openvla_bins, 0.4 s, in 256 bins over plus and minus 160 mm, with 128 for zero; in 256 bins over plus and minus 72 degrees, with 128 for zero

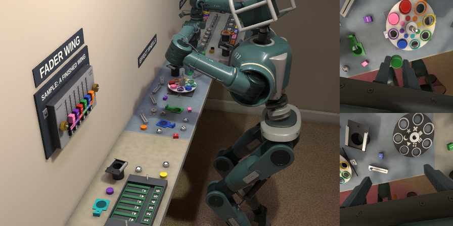R 136 -371 2247, 0 85 52, 25 -51 82, 110. L 91 -196 2007, 0 85 52, 70 -37 61, 24. Base. Camera 1885, 0 -85 -53

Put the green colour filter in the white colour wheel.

128 128 128 128 128 128 255 139 108 188 128 128 128 35 128 128 128
